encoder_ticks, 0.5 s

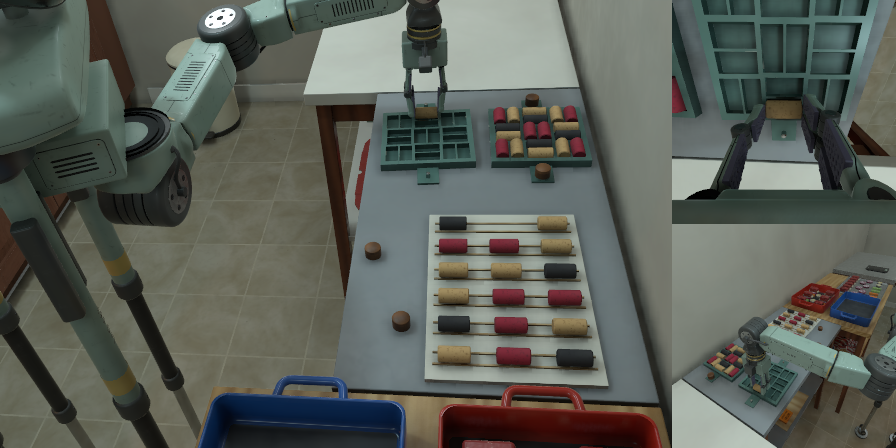R joints -64 100 85 78 81 97 94, 765 244 49, 0 0 -100, -95 33 0, 44. Torso joints 617. Base. Camera 372 -874 795, 12 74 -66, 96 -25 -11
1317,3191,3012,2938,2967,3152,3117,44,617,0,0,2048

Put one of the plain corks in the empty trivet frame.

1318,3188,3014,2939,2968,3150,3116,60,617,0,0,2048
